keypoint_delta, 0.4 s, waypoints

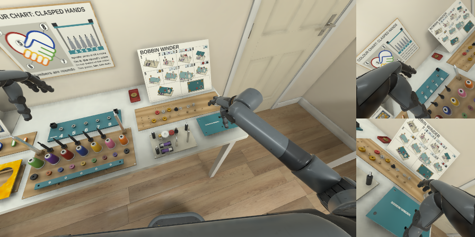R 200 558 458, 0 100 -1, -31 0 95, 96, tips 16 -30 113, 31 123 113, 6 124 113, -20 123 110. L -435 321 318, -1 100 0, 9 0 -100, 96, tips 17 13 122, 29 -106 123, 6 -107 125, -18 -107 121. Base. Head -5 52. Camera 644, 0 79 62, 100 0 0

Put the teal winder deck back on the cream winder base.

R500512499500500501500500501t500500500i500500500m500500499r500501499 L500500500 E499500
